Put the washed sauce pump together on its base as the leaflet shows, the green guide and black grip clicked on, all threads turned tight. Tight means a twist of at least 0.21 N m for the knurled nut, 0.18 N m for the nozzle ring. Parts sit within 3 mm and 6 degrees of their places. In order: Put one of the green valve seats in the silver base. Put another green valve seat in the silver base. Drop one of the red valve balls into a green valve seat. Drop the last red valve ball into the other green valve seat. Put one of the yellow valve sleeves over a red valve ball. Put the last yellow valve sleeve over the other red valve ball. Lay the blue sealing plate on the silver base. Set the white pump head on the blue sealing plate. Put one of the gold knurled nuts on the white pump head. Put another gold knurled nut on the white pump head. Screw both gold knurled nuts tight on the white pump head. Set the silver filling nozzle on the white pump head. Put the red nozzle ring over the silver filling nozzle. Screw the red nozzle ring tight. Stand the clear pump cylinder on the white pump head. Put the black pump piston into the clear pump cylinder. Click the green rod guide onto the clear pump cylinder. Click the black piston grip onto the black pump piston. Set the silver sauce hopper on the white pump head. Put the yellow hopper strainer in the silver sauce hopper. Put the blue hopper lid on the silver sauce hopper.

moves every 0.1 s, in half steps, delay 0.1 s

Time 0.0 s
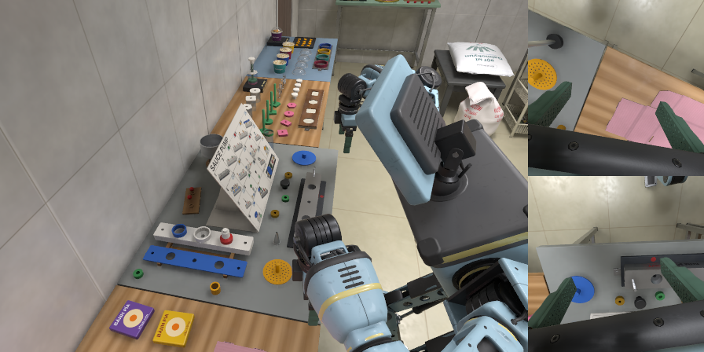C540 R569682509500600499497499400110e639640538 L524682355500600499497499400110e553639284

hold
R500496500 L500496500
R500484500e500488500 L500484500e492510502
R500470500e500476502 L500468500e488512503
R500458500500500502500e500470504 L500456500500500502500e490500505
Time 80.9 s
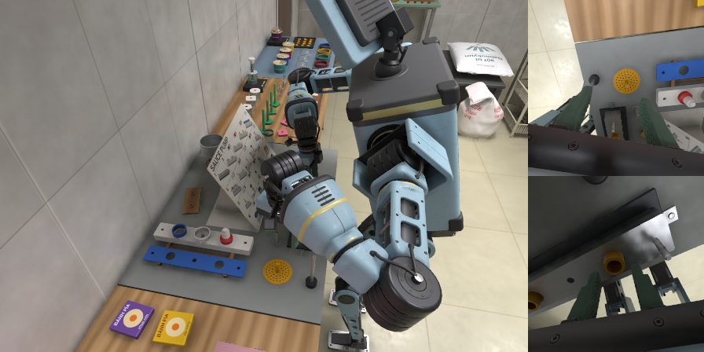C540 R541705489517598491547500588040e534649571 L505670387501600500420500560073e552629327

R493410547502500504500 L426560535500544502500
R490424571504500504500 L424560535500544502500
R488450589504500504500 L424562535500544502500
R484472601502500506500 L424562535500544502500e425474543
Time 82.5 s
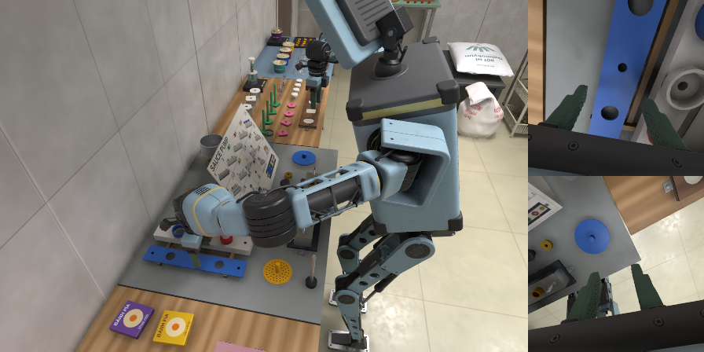C540 R551670566502600499546500589040e611626613 L448718412500600500522500597073e501628368

R547458571502500504500
R540464560 L500498500
R522480535502500502500
R507494512
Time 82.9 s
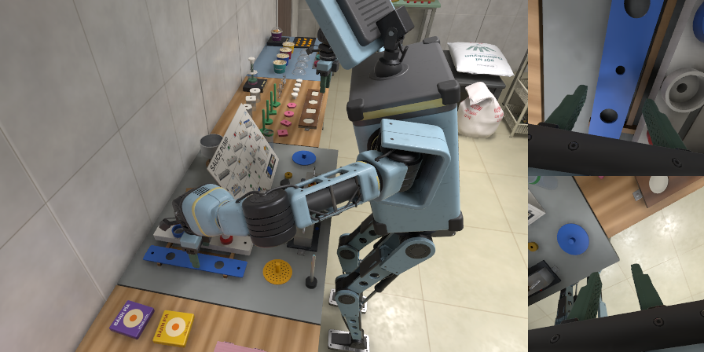C540 R559663578499600499547501589040e628626610 L448717412500600500522500597073e501628368

hold
hold
R500500500
hold
L500512500
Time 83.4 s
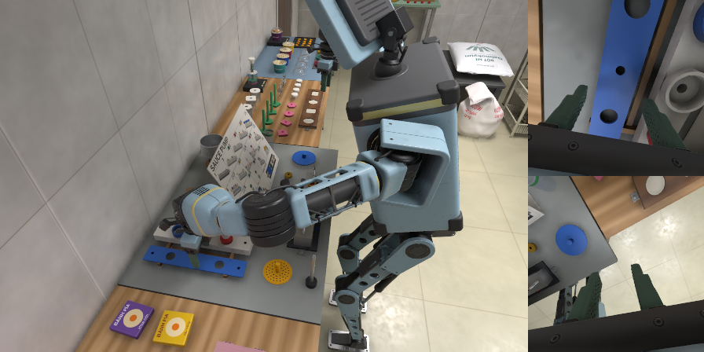C540 R559663578499600500546500589040e628626610 L448717412500600500522500597073e501628368

L502536500
L504550500
L502546500
L500530500
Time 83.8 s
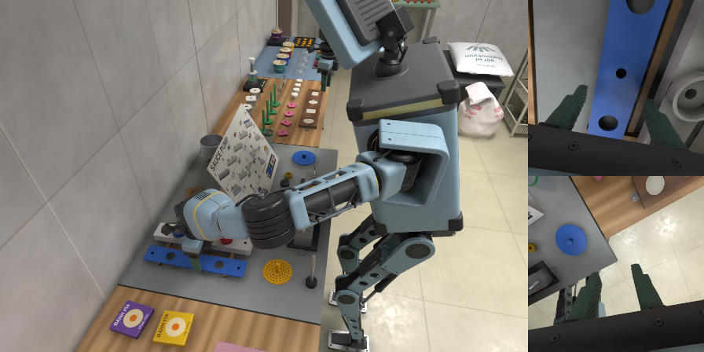C540 R559663578499600500546500589040e628626610 L448724412500600500522500597073e501632369

L500514500
hold
L500500500
L500500500500500500477
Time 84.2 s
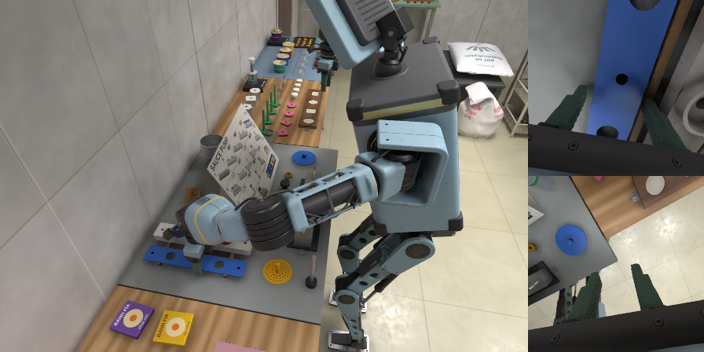C540 R559663578499600500546500589040e628626610 L448728412500600500522500597073e500634370

hold
hold
hold
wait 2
L502470500500496500490
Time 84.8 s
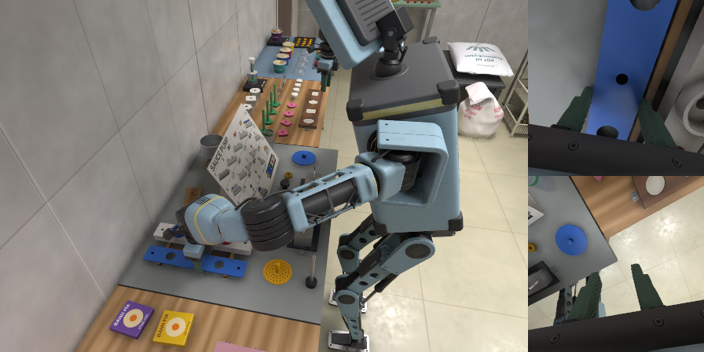C540 R559663578499600500546500589040e628626610 L448728412500600500522500597057e500634370

L504438502500490500500e505462484
L512416505500480500500e511448477
L527416510500470498500e514452475
L545422519500466500500e518456471
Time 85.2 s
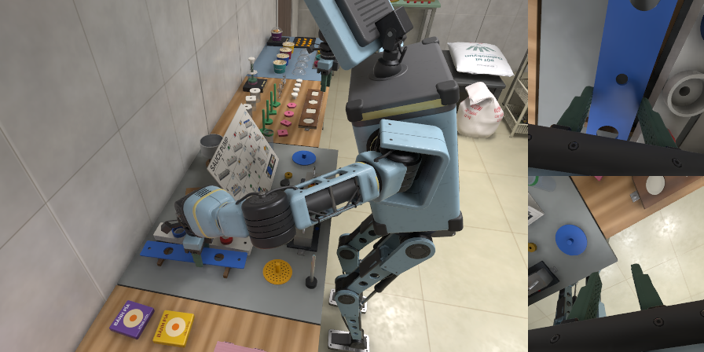C540 R559663578500600500546500589040e628626610 L449717413500600500514500599057e502628367

L566442528500464500500e520464471
L580464533500464498500e518474475
L586478537500464498500e515482481
L590492536500464498500e509490489
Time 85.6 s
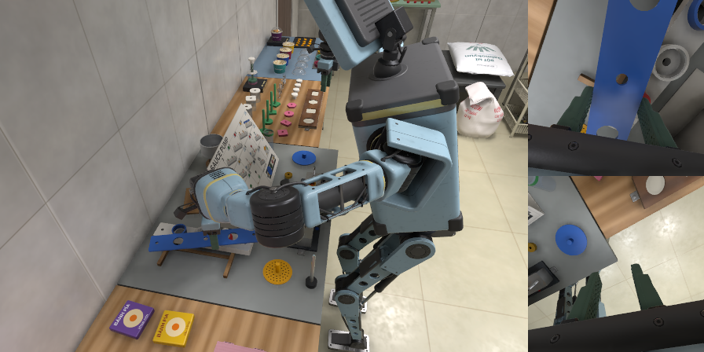C540 R559662578499600500546500589040e628626610 L465703419500600500484500599057e506619360

L589496539500464500500e506492494
L589500541500464500500e500494500
L589502543500464498500e493496510
L583498549502464498500e486496525
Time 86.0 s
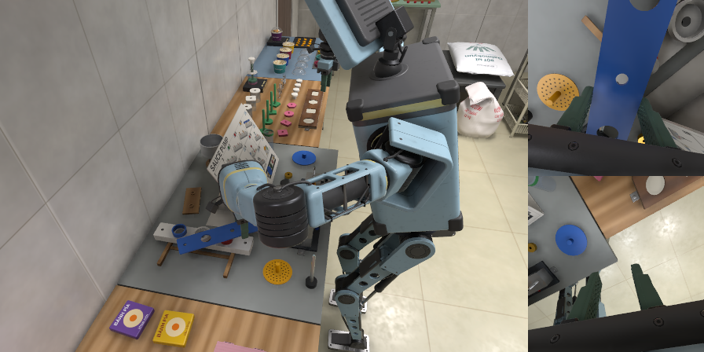C540 R559663578500600500546500589040e628626610 L484703427500600500459500591057e506618360

L580500555500464500500
L574500562500464500500
L570500566500464498500
L565498572500462498500
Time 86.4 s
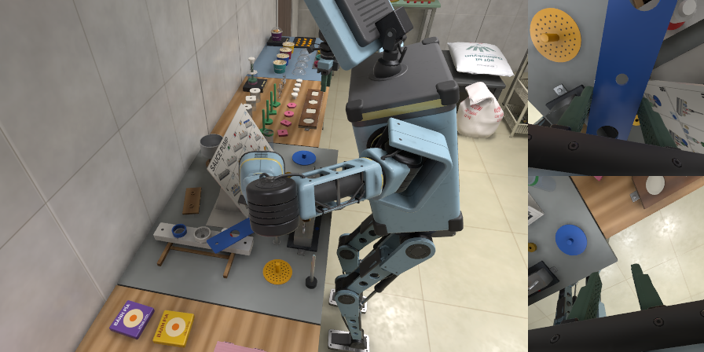C540 R559663578499600500546500589040e628626610 L499703438500600500439500579057e502617367

L561500576500464500500e465502584
L557500581502464500500e470502594
L553498585502464500500
L551500583500462500500
